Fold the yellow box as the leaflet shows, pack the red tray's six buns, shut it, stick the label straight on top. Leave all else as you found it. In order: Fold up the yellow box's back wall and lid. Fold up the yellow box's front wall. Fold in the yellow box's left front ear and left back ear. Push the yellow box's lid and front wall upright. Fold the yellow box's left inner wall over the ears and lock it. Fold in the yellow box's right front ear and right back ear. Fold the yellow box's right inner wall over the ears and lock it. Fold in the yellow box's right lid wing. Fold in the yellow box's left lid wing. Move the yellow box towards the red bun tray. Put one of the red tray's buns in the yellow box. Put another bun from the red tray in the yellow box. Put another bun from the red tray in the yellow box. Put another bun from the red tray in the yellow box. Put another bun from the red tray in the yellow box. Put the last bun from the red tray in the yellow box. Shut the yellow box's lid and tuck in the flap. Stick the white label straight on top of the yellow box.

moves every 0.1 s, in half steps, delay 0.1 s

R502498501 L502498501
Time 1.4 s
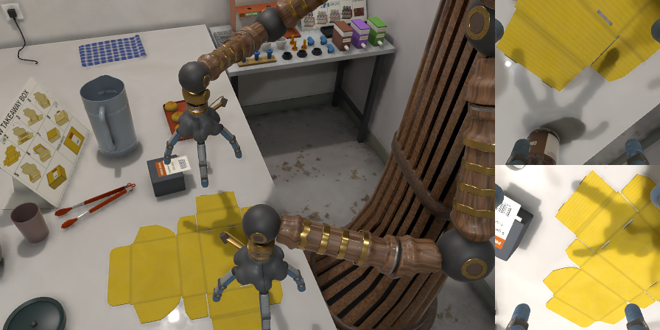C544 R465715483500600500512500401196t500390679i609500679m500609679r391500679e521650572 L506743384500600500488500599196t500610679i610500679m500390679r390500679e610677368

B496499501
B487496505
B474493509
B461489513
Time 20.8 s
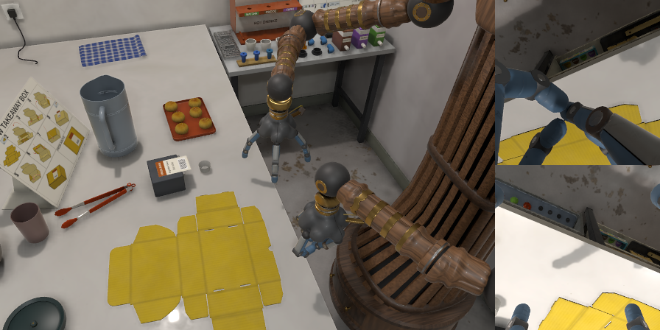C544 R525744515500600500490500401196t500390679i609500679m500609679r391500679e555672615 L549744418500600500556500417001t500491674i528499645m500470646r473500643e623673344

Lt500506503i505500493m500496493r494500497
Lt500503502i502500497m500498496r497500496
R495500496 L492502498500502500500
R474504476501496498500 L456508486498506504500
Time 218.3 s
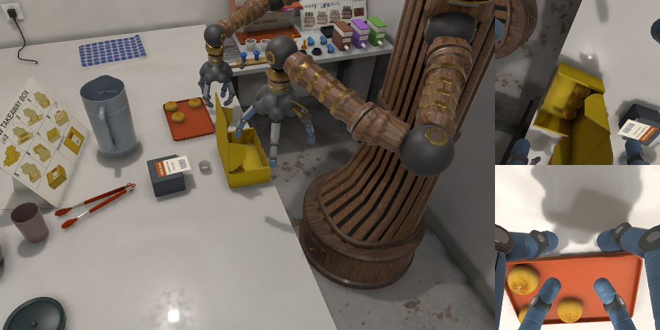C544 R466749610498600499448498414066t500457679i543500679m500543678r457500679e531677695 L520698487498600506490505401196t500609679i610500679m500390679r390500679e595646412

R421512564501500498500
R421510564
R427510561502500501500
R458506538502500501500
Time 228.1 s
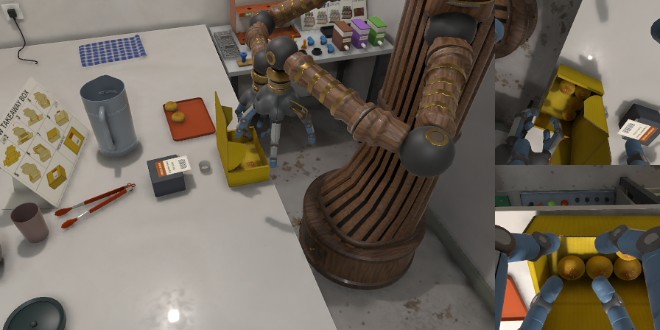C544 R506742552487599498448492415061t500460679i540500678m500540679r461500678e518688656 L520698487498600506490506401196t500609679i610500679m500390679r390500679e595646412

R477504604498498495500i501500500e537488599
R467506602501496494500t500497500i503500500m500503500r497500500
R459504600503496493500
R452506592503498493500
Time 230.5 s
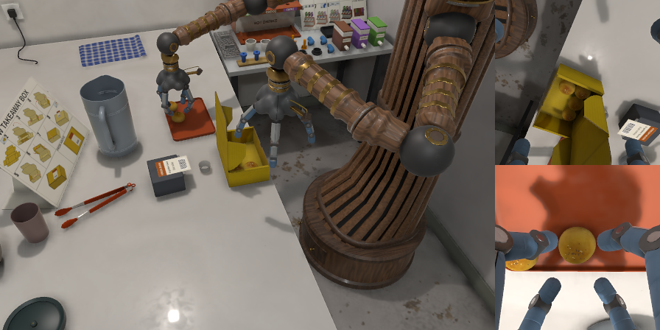C544 R427753602500600500455500411067t500457679i543500679m500543679r457500678e510669665 L520698487498600506490505401196t500609679i610500679m500390679r390500679e595646412

R504548502500506500500t500501500i499500500m500499500r500501500
R504542502t500501500i498500500m500498500r501500500e498516477
R502532501e498508481
R502526501t500501500r502500500
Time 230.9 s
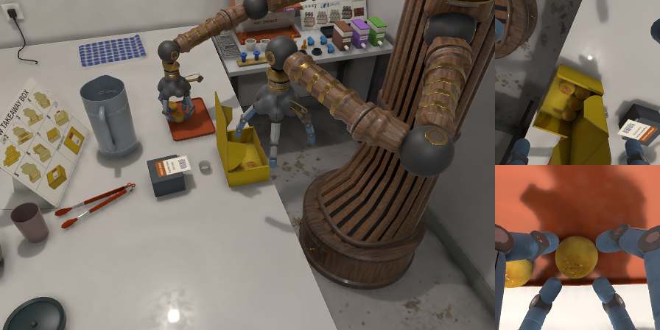C544 R427762602500600500452500412063t500458678i541500678m500541679r458500678e511673662 L520698487498600506490505401196t500609679i610500679m500390679r390500679e595646412

R502518501t500499500i501500500m500500501r499500500
R503506504t500501500i498500500m500498500r501500500
Ri501500500m500501500r500500501
Ri498500500m500498499r501500500
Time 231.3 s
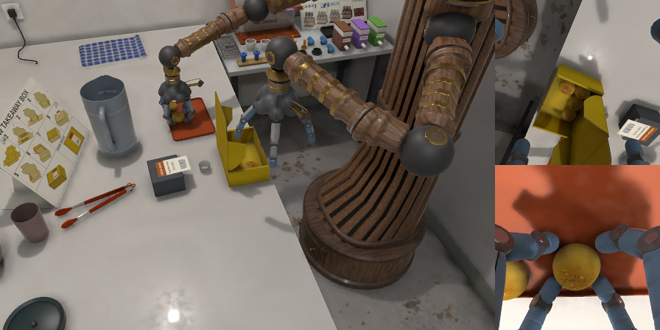C544 R427766602500600500452500412062t500458678i540500678m500540679r459500678e511674661 L520698487498600506490505401196t500609679i610500679m500390679r390500679e595646412

Rt500501500i498500500m500498499r502500500
hold
Rm500498500
Rt500501500m500498500
Ri499500500r501500500
Rt500501500
R502490501i499500501m500500501r500500501
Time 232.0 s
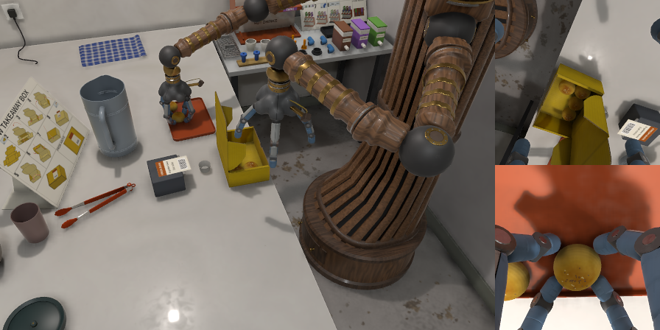C544 R427766602500600500452500412056t500461678i537500678m500536678r461500678e511674661 L520698487498600506490505401196t500609679i610500679m500390679r390500679e595646412

R502472501t500504501i496500501m500497501r503500501
R504450500r504500501
R510432498t500504500i497500500r505500500
R534438494i495500499m500496499r504500499e502480528
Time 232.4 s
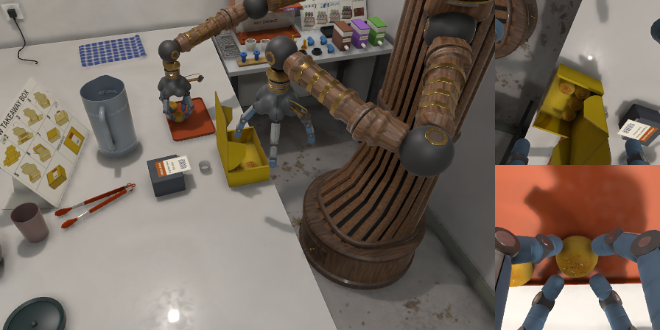C544 R427759602499600500452500412051t500464679i534500679m500534679r464500679e511672663 L520698487498600506490505401196t500609679i610500679m500390679r390500679e595646412

R551464491500502500500t500502500i500500499m499500500r502500500e510494531
R536488495m500501500r501500500
R512500499i502500500m500501500
hold
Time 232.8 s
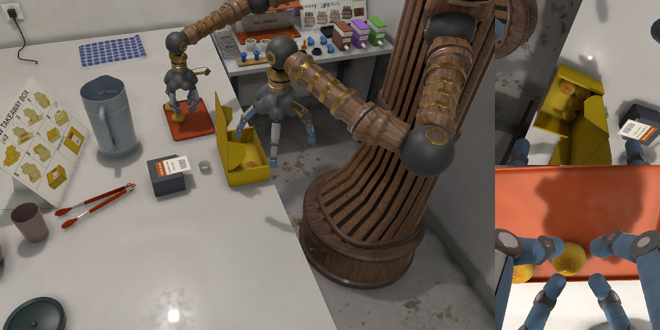C544 R434752601499600500452499413048t500466679i533500678m500533679r466500679e513670670 L520698487498600506490505401196t500609679i610500679m500390679r390500679e595646412

hold
hold
R491506505t500499500i501500500m500501500r499500500
R479516508t500497500i503500500m500503500r497500500
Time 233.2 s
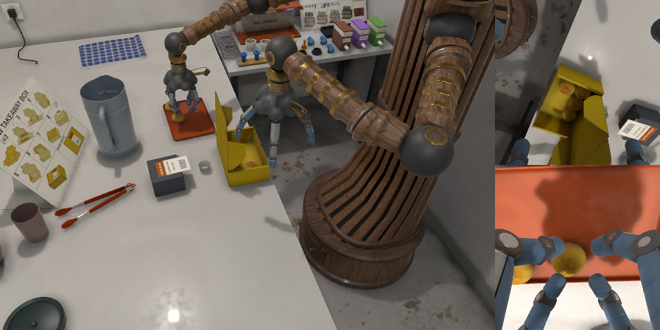C544 R434753601499600500452500412047t500466679i534500679m500533679r466500679e513670670 L520698487498600506490505401196t500609679i610500679m500390679r390500679e595646412

R472520507500498500500t500492500i508500500m500508500r492500500
R474522508t500498500i502500500m500503500r498500500
R484532506t500495500i505500500m500505500r495500500
R496542505t500498500i502500500r498500500
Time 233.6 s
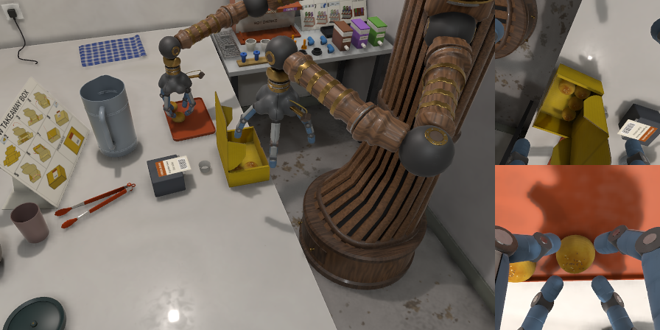C544 R428758602500600500452500412058t500461679i539500679m500538679r462500679e511671665 L520698487498600506490505401196t500609679i610500679m500390679r390500679e595646412

R501542503
R502532501500500500500
R503516499
hold
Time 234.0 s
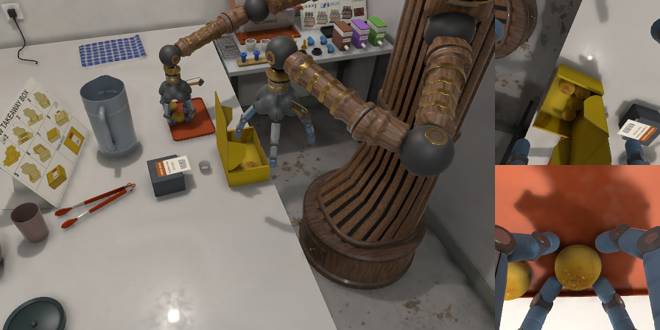C544 R427766602501600500452500412062t500459679i541500679m500541679r460500679e512675661 L520698487498600506490505401196t500609679i610500679m500390679r390500679e595646412

hold
Rt500504500i498500500m500498500r503500500
Rt500506500i496500500m500496500r505500500
hold
Rt500506500i496500500m500496500r505500500
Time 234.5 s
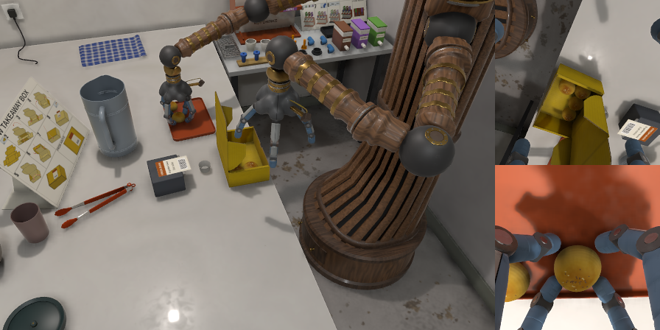C544 R427766602500600500452500412058t500462679i539500679m500539679r461500679e512675661 L520698487498600506490505401196t500609679i610500679m500390679r390500679e595646412

Ri496500500m500495500r505500500
Ri496500500
Ri499500500m500499500r502500500
Rt500503499i497500499m500497499r504500499
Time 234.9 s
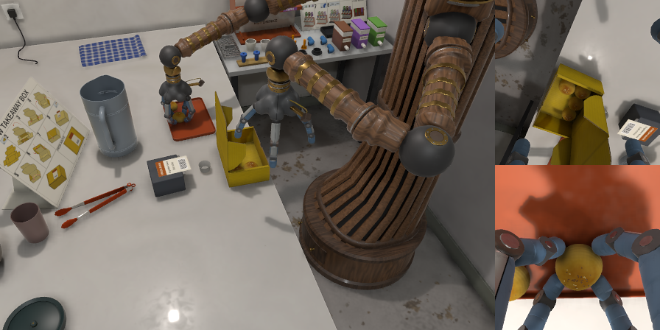C544 R427766602500600500452500412048t500467679i535500679m500535679r466500679e512675661 L520698487498600506490505401196t500609679i610500679m500390679r390500679e595646412

Rt500504499
hold
Rr503500499
Ri498500499m500498499
hold
Ri499500500
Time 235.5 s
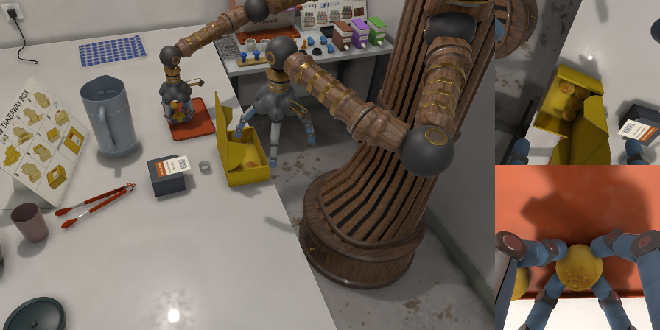C544 R427766602500600500452500412043t500471679i533500678m500533678r469500679e512675661 L520698487498600506490505401196t500609679i610500679m500390679r390500679e595646412

Rm500499500r501500500
R501498503
hold
R503498504
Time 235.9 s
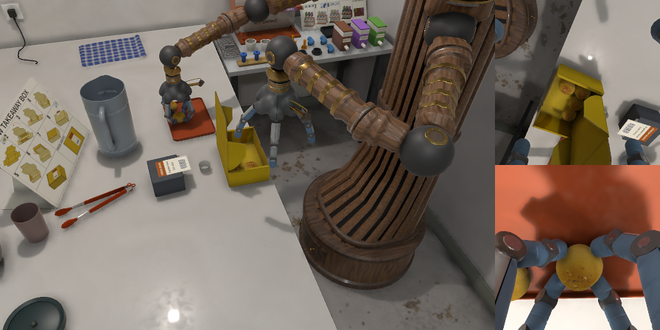C544 R427766603500600500452500412043t500471679i533500678m500533678r469500679e512675661 L520698487498600506490505401196t500609679i610500679m500390679r390500679e595646412

hold
hold
hold
R502476501e492484498
R504450500
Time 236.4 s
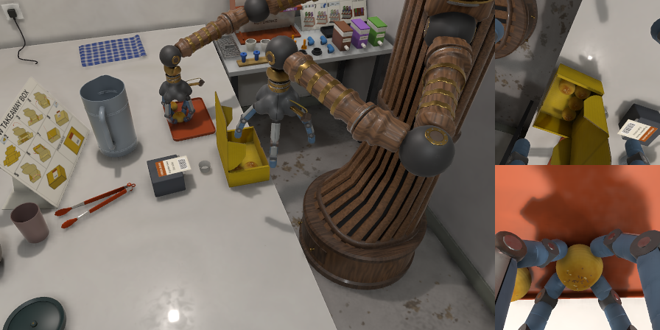C544 R427766603500600500452500412043t500471679i533500678m500533678r469500679e512675661 L520698487498600506490505401196t500609679i610500679m500390679r390500679e595646412

R514434498
R534434494m500499500r500500499
R561452489499502502500
R587474484e526510548
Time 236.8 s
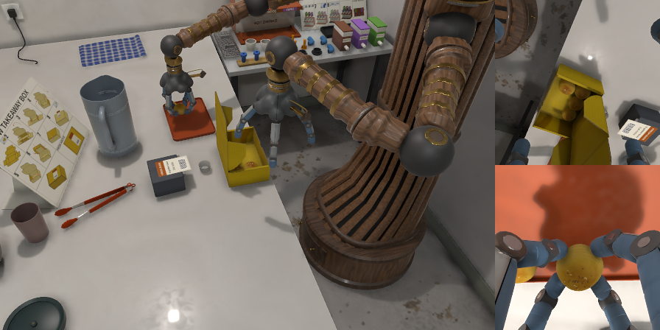C544 R431754602500600500452500412043t500471679i533500678m500533678r469500679e512671668 L520698487498600506490505401196t500609679i610500679m500390679r390500679e595646412

R600486481499502502500e529514547
R600488481r501500500
R600488481500500500500
R600488481499500502500
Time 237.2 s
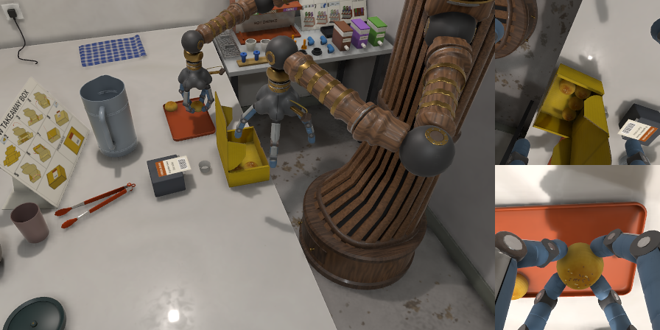C544 R451750598497600500451498413043t500471678i533500678m500533679r468500678e519674680 L520698487498600506490505401196t500609679i610500679m500390679r390500679e595646412

R600488481m500500499e527518526
R601488479498502499500e524516520
R601486479498502499500e521518517
R601488479500502500500e521520512
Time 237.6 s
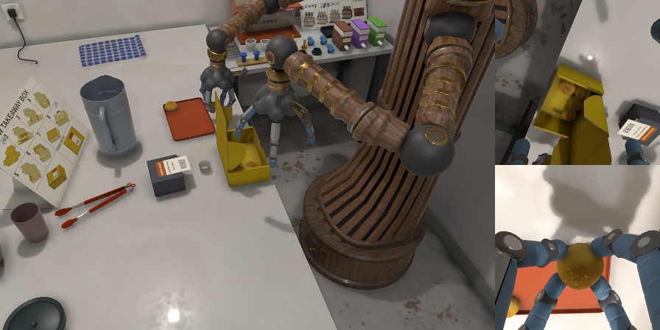C544 R472747594494600499450496413043t500471678i533500678m500533678r469500678e526678687 L520698487498600506490505401196t500609679i610500679m500390679r390500679e595645412

R597488477499502502500m500499500e517520506
R592488468i499500500m500498500r502500500
R574490446499502502500
R555494422498502504500
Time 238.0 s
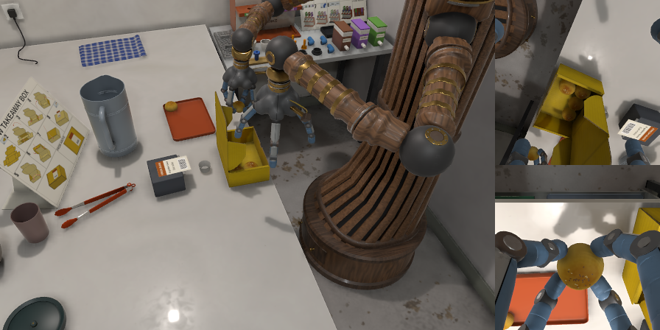C544 R493744589492600498449494414043t500471678i533500678m500533678r469500679e531683689 L520698487498600506490505401196t500609679i610500679m500390679r390500679e595646412

R545496410500502504500m500499500
R539494408500502504500e461512418
R530496404501500503500e457506409
R519496403502500501500r500500499e457504398
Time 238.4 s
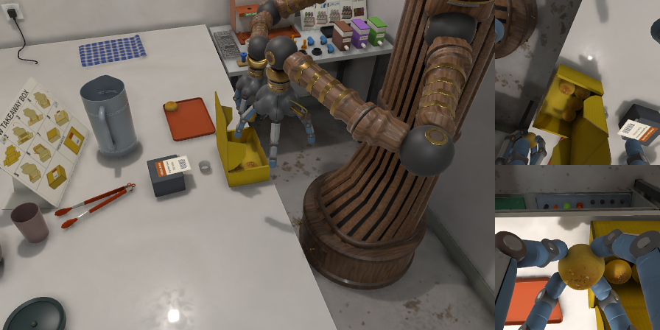C544 R504743571489599498448492415043t500471678i533500679m500533678r469500679e524687674 L520698486499600506490505401196t500609679i610500679m500390679r390500679e595646412

R510498405504500500500e449478398
R497500408505500498500e445456401
R469504417507502490500e457462400
R448506431508506484500e471478407
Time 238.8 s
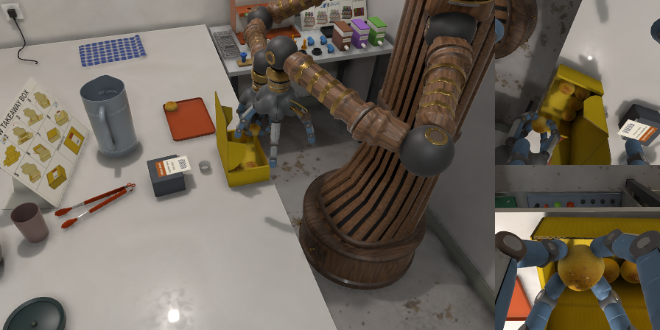C544 R506743549489599502448496415043t500471678i533500679m500533678r469500678e513682651 L520698486498600505490505401196t500609679i610500679m500390679r390500679e595645412

R462504460503504488500e486488445
hold
hold
hold
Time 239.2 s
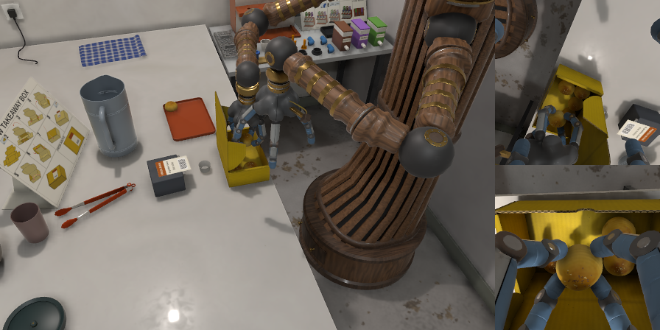C544 R499744539498600507446505416042t500471678i533500679m500533678r469500678e510679638 L520698486498600506490505401196t500609679i610500679m500390679r390500679e595645412

hold
hold
R499500502
R498500504
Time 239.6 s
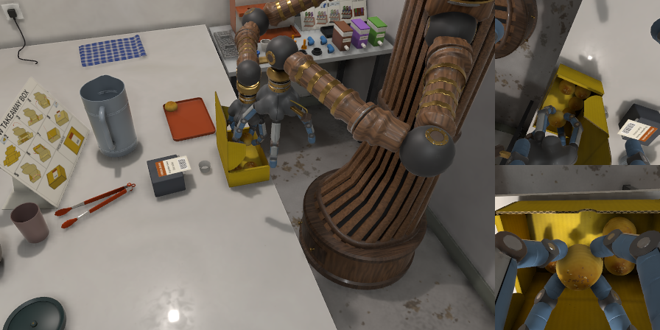C544 R499744539497600506446504416042t500471678i533500679m500533678r469500678e510679639 L520698486498600506490505401196t500609679i610500679m500390679r390500679e595646412

hold
hold
hold
hold
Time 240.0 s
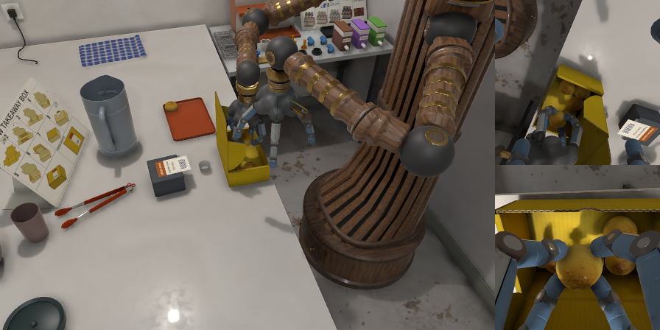C544 R498744539497600506446503416042t500471678i533500679m500533678r469500678e510679639 L520698486498600506490505401196t500609679i610500679m500390679r390500679e595646412

R498524514512504497500
R496548527522506495500
R495554529525506494500e487480463
R494548526524506496500e482468463
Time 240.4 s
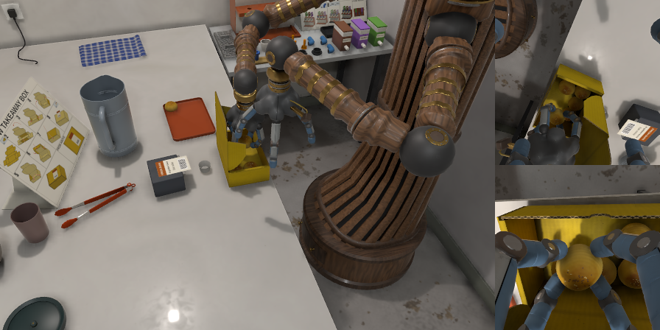C544 R498751543500599517444514419042t500471678i533500679m500533678r469500678e510680636 L520698486498600506490505401196t500609679i610500679m500390679r390500679e595645412

R494538522519506498500e493486468
R498530519512504497500
R499528517512502499500
R499528515512502499500i500499500m500500501
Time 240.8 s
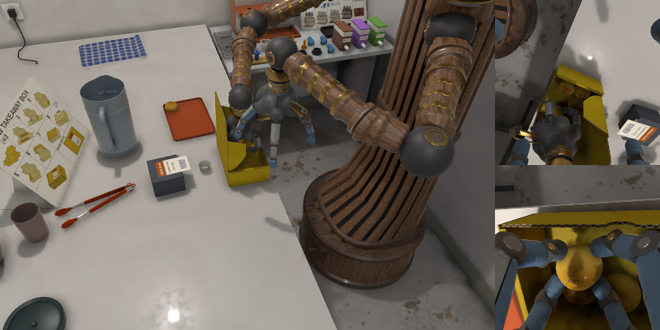C544 R496760548503595530441526424042t500471678i533500679m500533678r469500678e508677630 L520698486498600506490505401196t500609679i610500679m500390679r390500679e595645412

R500516509t500497500i502500500m500502500r498500500
Rt500493500i505500500m500505500r494500500
Rt500490500i506500500m500506500r492500501
Ri505500500m500506500
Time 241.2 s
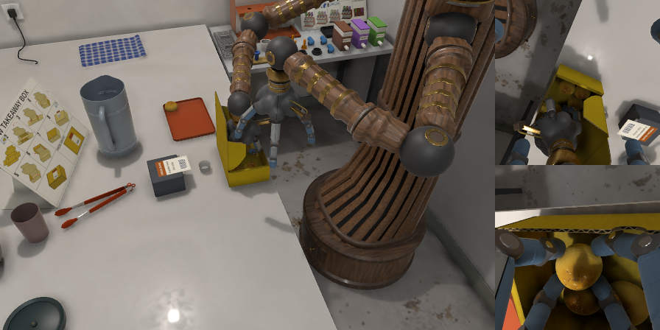C544 R496763549504594534441529425049t500467678i536500679m500535678r466500678e509678627 L520698486498600506490505401196t500609679i610500679m500390679r390500679e595645412

Ri504500500m500506500
R502496501
R503478493493498501500i503500500m500505501
R504458482483496503500
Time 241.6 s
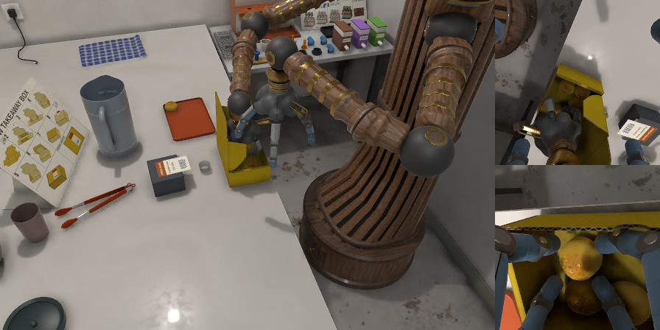C544 R496762549504594533441529425059t500461679i539500679m500539678r461500679e509678627 L520698486498600506490505401196t500609679i610500679m500390679r390500679e595646412

R506446478478494505500i501500500m500502501e493486530
R508442477476494504500i499500500m500499500e494486532
R511440472473494505500m500498500e497490534
R515440478472494507500e501496540
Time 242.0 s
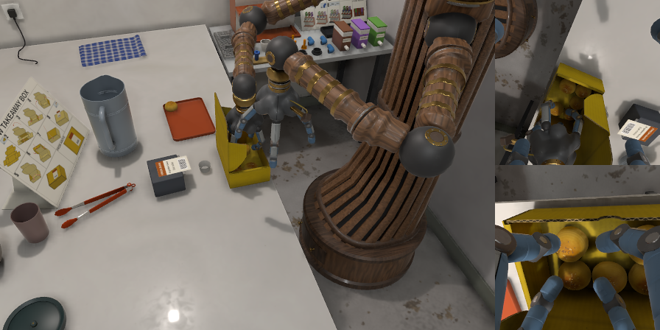C544 R497750543499599517443513419062t500461679i541500679m500542679r461500679e507675634 L520698486498600506490506401196t500609679i610500679m500390679r390500679e595646412

R540458519479494512500e510506569
R560478561485494517500m500499500e522514594
R544492589490496513500e528512609
R514498602493498506500e533504613
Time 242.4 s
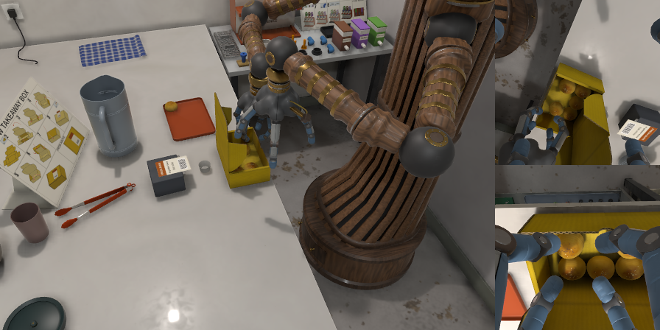C544 R506742549488599501447495415060t500461678i540500679m500540679r461500679e509676649 L520698486498600506490506401196t500609679i610500679m500390679r390500679e595646412

R493502608496498500500e538498611
R484502605497498496500t500498500i502500500m500502500r497500500e542492608
R474504603499498493500e541486597
R460506598502498492500t500497500i503500500m500503500r497500500e535478581
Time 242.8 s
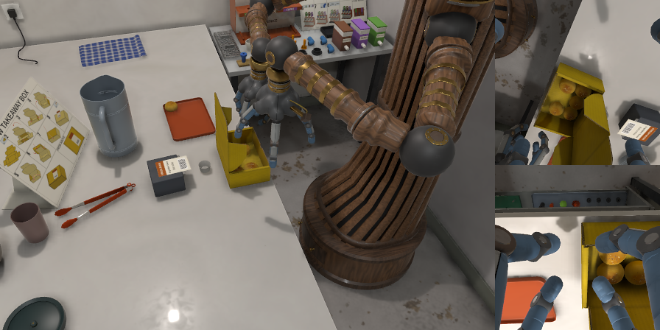C544 R504743572488599497449491415061t500460679i541500679m500540679r460500679e518676675 L520698487498600506490506401196t500609679i610500679m500390679r390500679e595646412

R450506591503498493500r498500500
R442506585503496495500t500498500
R428508568502498496500
R414508550502498496500
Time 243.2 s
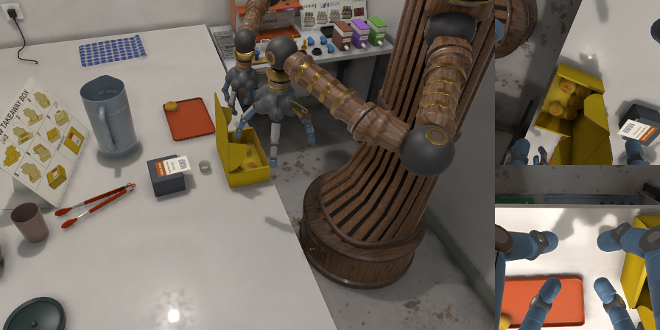C544 R491745591493600498450495413066t500457679i543500679m500543679r457500679e525671691 L520698487498600506490505401196t500609679i610500679m500390679r390500679e595646412

R405508541e485476495
R403510541503498499500
R405508541501498498500
R407508542
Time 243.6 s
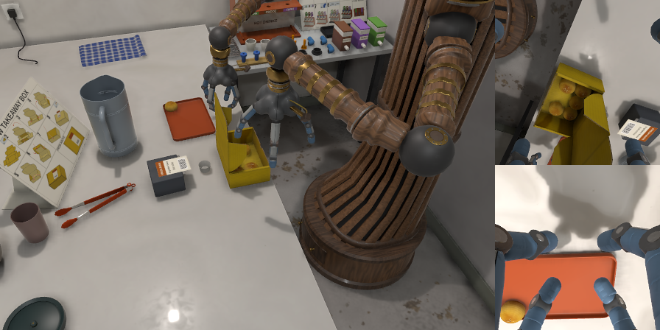C544 R470747600496600499452497412067t500457679i543500679m500543679r457500679e524667692 L520698487498600506490505401196t500609679i610500679m500390679r390500679e595646412

R404510543502498501500
R405510541502498501500e472486469
R405508541500498500500e472484467
R405508541500498500500
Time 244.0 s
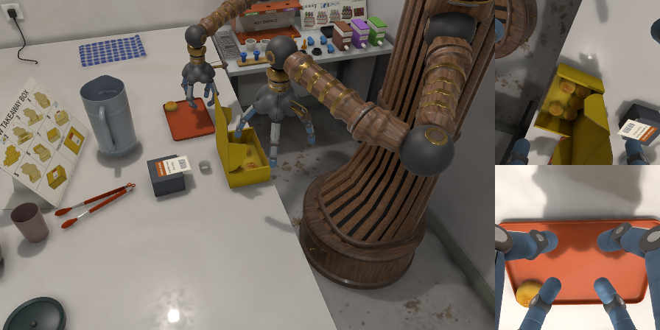C544 R448750610498600499453498412067t500457679i543500679m500543679r457500679e520664688 L520698487498600505490505401196t500609679i610500679m500390679r390500679e595646412

R405510541502498501500
R406510540502498501500
R409508539
R416508538502500501500e462488427
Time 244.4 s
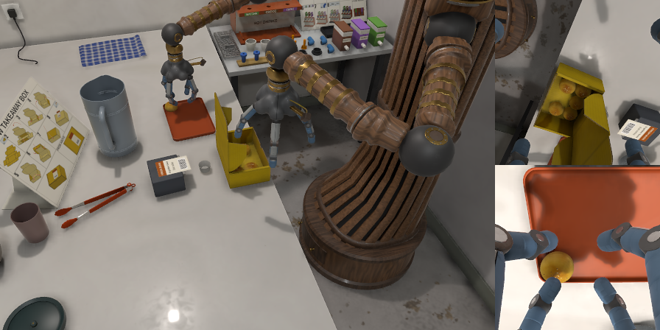C544 R427752618500600499455499411067t500457679i543500679m500543679r457500679e513662678 L520698487498600505490505401196t500609679i610500679m500390679r390500679e595646412

R447504524
R483500508
hold
R504498500
